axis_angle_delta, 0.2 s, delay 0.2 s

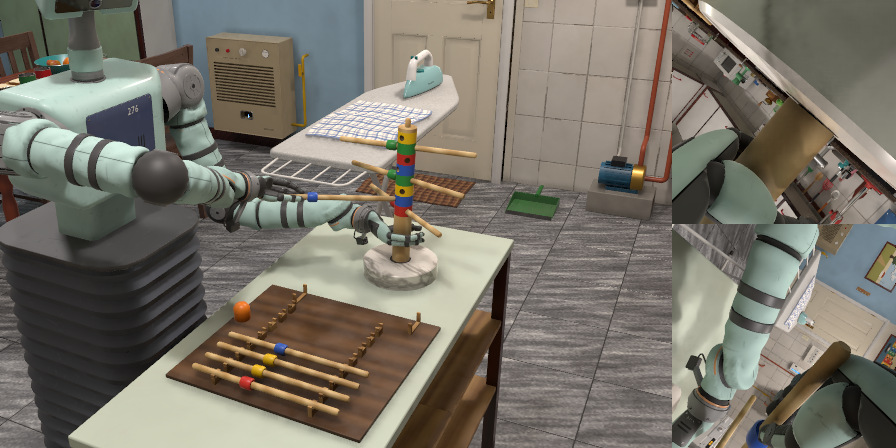R 364 213 1020, 81 49 -32, -51 86 0, 6, tips 13 29 104, 18 49 106, 3 46 105. L 593 347 917, 89 46 0, -46 89 0, 36, tips 12 -15 105, 18 -64 106, 4 -63 105. Base. Camera 1142 -1078 1657, -42 80 -42, 89 46 -2

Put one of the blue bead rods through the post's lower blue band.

right position: 0.6 0.4 0.0; rotation: 0.38 -0.86 -0.32 0.1; gripper: 0.0; thumb: 0.0 0.5 -0.2; index: 0.0 -0.3 -0.1; middle: 0.0 0.0 0.0
left position: 0.0 0.0 0.0; rotation: 0.40 -0.07 -0.92 0.1; gripper: 3.6; thumb: 0.0 0.0 -0.1; index: 0.0 0.1 -0.1; middle: 0.0 0.0 0.0
base: 0.0 0.0 0.0
